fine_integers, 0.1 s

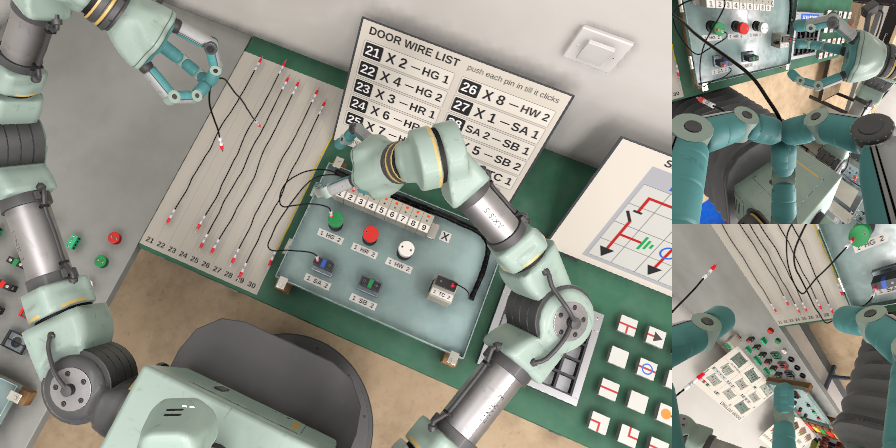R 490 29 344, -1 55 -84, -86 -43 -28, 78, tips 0 -47 147, 41 24 147, -41 23 147. L 485 231 493, 1 -73 -68, 59 -55 60, 0, tips 0 5 133, 6 -5 134, -9 -5 130. Base. Camera 191 -98 1196, 24 11 -96, 41 -91 0
49023,2949,34448,-22707,12911,3940,7826,0,-4724,14650,4075,2377,14693,-4073,2342,14679,48461,23076,49254,22248,7265,-3044,0,0,522,13320,637,-515,13355,-873,-531,13046,0,0,0

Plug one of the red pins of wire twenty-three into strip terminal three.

49042,3337,34324,-22652,12900,4034,5697,0,-3524,13650,3075,1777,13593,-3073,1742,13579,47302,17838,52092,21538,7018,-3222,58,0,32,12976,36,-3,12890,-730,-438,12946,0,15,2
